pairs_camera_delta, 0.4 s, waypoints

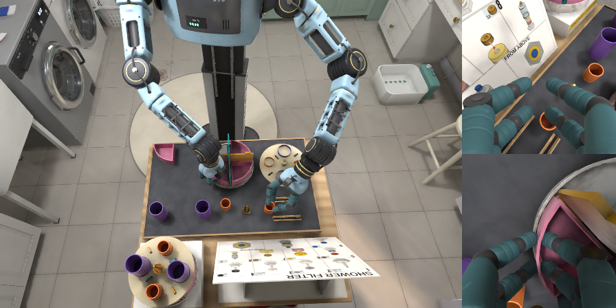R -64 83 1052, 3 46 89, 68 -66 32, 0, tips 19 -8 130, 19 8 131, -19 9 131, -19 -8 131. L 141 157 897, -52 75 41, -66 -66 36, 14, tips 18 15 131, 19 -15 131, -19 -15 131, -19 15 131. Base. Camera 1034, -1 -47 -88

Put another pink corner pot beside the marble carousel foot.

R: position x=+0 y=+0 z=+1 rotation rx=-0.1 ry=-0.3 rz=+0.2 grip=+14 thumb thumb_x=+0 thumb_y=-7 thumb_z=+0 index index_x=+0 index_y=+7 index_z=+0 middle middle_x=+0 middle_y=+6 middle_z=+0 ring ring_x=+0 ring_y=-6 ring_z=+0 | L: position x=+0 y=+1 z=+0 rotation rx=+0.0 ry=+0.0 rz=-0.1 thumb thumb_x=+0 thumb_y=+0 thumb_z=+0 index index_x=+0 index_y=+0 index_z=+0 middle middle_x=+0 middle_y=+0 middle_z=+0 ring ring_x=+0 ring_y=+0 ring_z=+0 | base forward=+0 left=+0 turn_left=+0.0
